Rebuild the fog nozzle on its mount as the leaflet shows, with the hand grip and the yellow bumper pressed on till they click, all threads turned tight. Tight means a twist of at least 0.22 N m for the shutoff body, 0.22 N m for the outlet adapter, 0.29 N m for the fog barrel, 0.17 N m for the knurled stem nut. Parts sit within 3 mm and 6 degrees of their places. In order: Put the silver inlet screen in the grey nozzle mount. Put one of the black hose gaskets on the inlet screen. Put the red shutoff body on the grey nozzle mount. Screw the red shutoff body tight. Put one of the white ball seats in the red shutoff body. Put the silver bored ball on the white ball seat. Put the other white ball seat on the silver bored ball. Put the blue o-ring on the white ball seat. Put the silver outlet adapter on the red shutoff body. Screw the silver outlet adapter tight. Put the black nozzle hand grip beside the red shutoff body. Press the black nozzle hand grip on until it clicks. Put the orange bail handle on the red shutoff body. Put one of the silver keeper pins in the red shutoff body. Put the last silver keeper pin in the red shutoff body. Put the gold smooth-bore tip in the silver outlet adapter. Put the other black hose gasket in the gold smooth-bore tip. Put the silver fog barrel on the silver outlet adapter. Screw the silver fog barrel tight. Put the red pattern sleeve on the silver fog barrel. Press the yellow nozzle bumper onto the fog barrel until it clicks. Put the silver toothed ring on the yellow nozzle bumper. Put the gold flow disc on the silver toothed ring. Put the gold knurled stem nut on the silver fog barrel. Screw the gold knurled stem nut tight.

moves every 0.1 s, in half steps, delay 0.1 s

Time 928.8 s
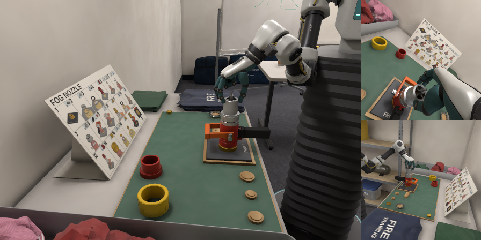C525 R540568440500600500401500515040t512519624i524572625m506575625r490543556l478542551e617559483

Rt512527493i497487497
Rt512528493
R504496501500512500500t513542484i496479494m499477491r499500501
R504496501500524500500t514547480i496476492m499474490
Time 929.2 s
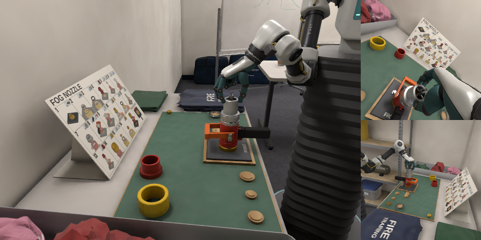C525 R540568440500600500401500517039t512519624i524572625m506575625r490543556l478542551e617559483

R506496501502530500500m499475490
R505496503502534498500t516545481i496478493
R505496503500526498500t518543482i496479493m500476490r500500499
R505496505500516500500t520540485i496481494m500478492
